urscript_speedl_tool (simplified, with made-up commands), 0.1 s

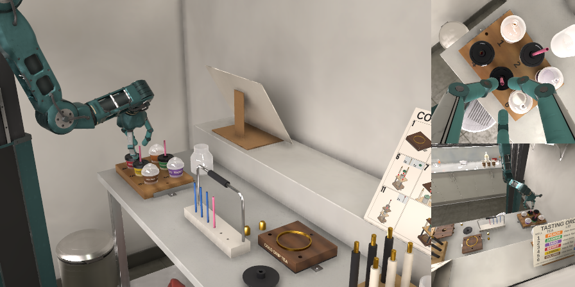R -276 592 1542, 7 94 34, 81 15 -57, 44, tips 0 -18 152, 15 9 153, -48 28 152. Base. Camera 736, -1 36 93, 100 3 0

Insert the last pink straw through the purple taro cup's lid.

speedl(in_tool([-0.027, 0.132, -0.079, -0.08, 0.04, 0.23]), a=5)
rq_move(179)
set_thumb([0.000, 0.000, 0.000])
set_index([0.000, 0.000, 0.000])
set_middle([0.000, 0.000, 0.000])
set_base([0.000, 0.000, 0.00])
